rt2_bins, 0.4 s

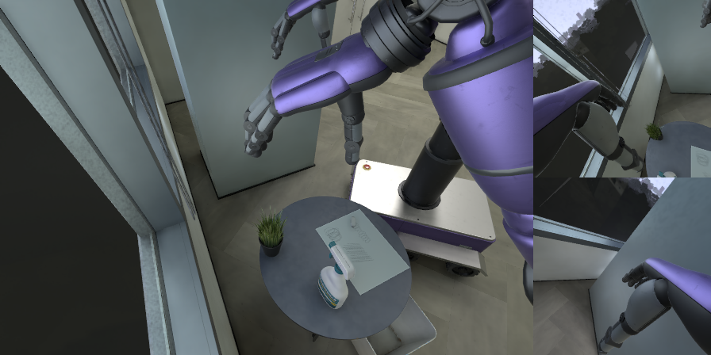R 657 88 970, 0 0 -100, 100 0 0, 168, tips 26 -18 216, 37 182 218, 7 183 219, -22 184 213, -49 181 180. L 510 644 1041, 0 0 -100, -100 2 0, 162, tips 26 12 217, 37 -175 219, 7 -177 219, -22 -177 213, -49 -176 183. Camera 439 1057 1413, 24 -61 -75, -94 -33 -4

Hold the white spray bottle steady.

0 128 128 128 128 128 128 0 128 128 128 128 128 128 128 128 128 128 128 128 128 128 128 109 145 81 130 117 87 27 128 126 128 128 131 128 128 133 128 128 131 128 128 129 129
